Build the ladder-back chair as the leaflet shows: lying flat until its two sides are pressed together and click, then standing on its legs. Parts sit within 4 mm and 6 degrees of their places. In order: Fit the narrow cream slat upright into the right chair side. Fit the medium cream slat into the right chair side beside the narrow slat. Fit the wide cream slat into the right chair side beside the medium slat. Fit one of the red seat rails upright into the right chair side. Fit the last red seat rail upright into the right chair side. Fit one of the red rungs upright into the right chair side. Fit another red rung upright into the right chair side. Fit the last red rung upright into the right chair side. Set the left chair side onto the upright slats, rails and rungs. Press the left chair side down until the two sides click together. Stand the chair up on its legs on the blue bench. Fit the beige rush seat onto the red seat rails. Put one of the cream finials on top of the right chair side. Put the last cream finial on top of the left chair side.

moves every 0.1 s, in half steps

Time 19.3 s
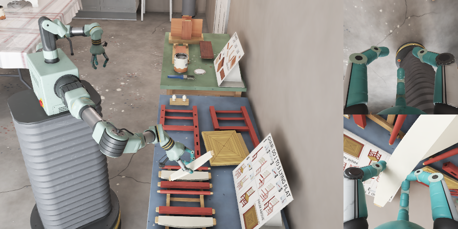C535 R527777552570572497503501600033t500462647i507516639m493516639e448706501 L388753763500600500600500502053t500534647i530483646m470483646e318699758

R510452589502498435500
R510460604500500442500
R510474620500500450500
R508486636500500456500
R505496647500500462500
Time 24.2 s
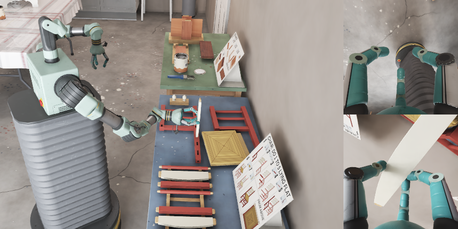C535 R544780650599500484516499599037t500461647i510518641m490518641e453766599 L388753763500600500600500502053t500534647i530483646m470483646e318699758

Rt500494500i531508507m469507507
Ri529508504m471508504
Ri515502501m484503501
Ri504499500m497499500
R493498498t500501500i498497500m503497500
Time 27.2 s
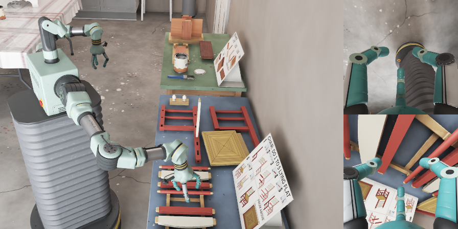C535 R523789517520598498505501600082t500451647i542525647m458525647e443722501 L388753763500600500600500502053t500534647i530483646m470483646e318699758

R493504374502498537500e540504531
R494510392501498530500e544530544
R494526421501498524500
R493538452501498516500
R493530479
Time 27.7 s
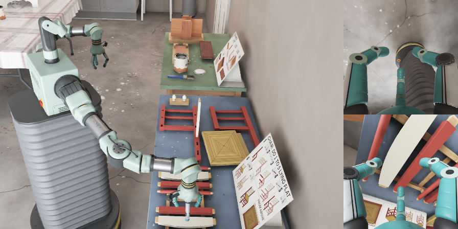C535 R521794498500600501504499600082t500451647i542525647m458525647e451726509 L388753763500600500600500502053t500534647i530483646m470483646e318699758

hold
hold
hold
hold
R497498500
hold
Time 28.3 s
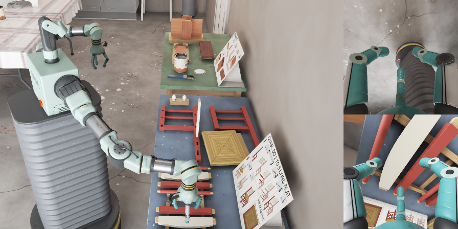C535 R521796497500600500503500600082t500451647i542525647m458525647e452727510 L388753763500600500600500502053t500534647i530483646m470483646e318699758

R496498501
hold
hold
hold
R496524501
R496548501
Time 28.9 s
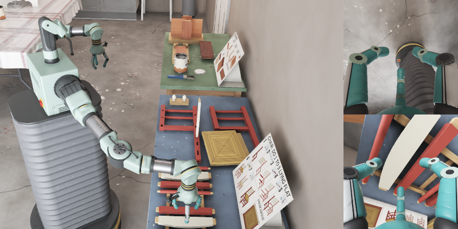C535 R521796497500600500504500600082t500451647i542525647m458525647e452728510 L388753763500600500600500502053t500534647i530483646m470483646e318699758

R494560503
R497550500
R497540500
R497532500
R499520501
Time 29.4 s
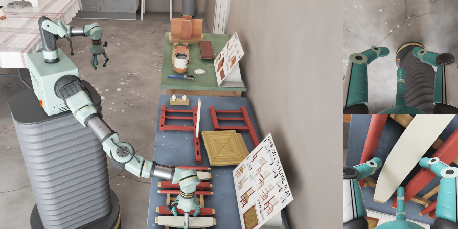C535 R520808498500600500504500600082t500451647i542525647m458525647e454734515 L388753763500600500600500502053t500534647i530483646m470483646e318699758

hold
hold
hold
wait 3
R497494500
hold
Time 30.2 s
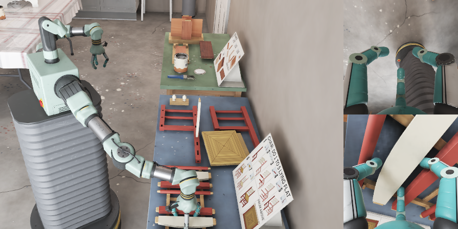C535 R520809498500600500503500600082t500451647i542525647m458525647e454735516 L388753763500600500600500502053t500534647i530483646m470483646e318699758

hold
hold
Rt500504500i497498500m503498500
Rt500512500i490494500m510494500
Rt500512500i490494500
Rt500504500i493496500m507496500
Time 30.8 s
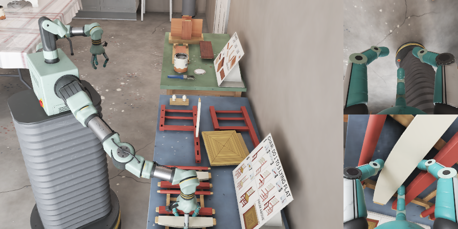C535 R520809497500600500504500600069t500456647i536523647m464523647e454735516 L388753763500600500600500502053t500534647i530483646m470483646e318699758

Rt500512497i488491496m512491496
Rt500525492i475482489m526482489
Rt500534487i466476481m534476481
Rt500535487i474477485m526477485
Rt500539485i478478486m521478486
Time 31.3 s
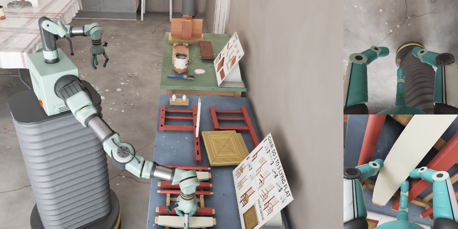C535 R520809498500600500503500600046t500456647i515519641m486519641e454735516 L388753763500600500600500502053t500534647i530483646m470483646e318699758

Rt500538486i487478491m513478491
Ri483479488m517479488
hold
R497490500
R497464500
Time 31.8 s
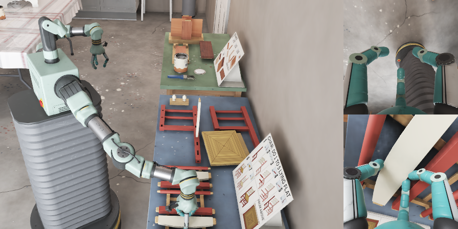C535 R520809498500600500504500600043t500456647i511520640m490520641e454735516 L388753763500600500600500502053t500534647i530483646m470483646e318699758

R497432503499500499500
R498412510499500490500
R499414520499500479500
R499432531501500472500e442454436
R500450538501498469500e445476450
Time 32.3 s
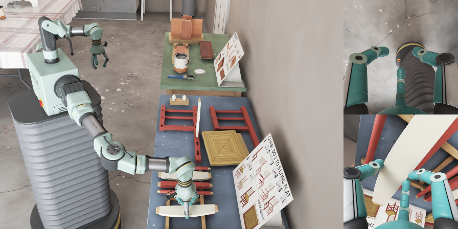C535 R521793501513599499504501600042t500456647i510519640m490519640e445725504 L388753763500600500600500502053t500534647i530483646m470483646e318699758

R502462542499498467500e444504465
R503464544501500463500e441526473
R504458551500500453500
R507448560500500442500
R507442568499500435500
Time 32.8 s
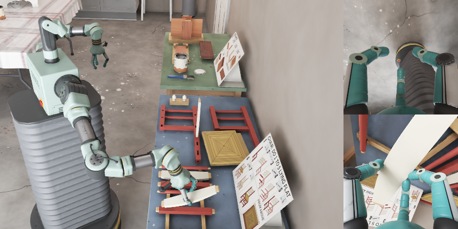C535 R524784512545589498503501600042t500456647i510519640m490519640e431731498 L388753763500600500600500502053t500534647i530483646m470483646e318698758

R507440571499500432500
R509442574500500431500e434592524
R509446577499500432500
R509454588499498438500
R509464602500498445500
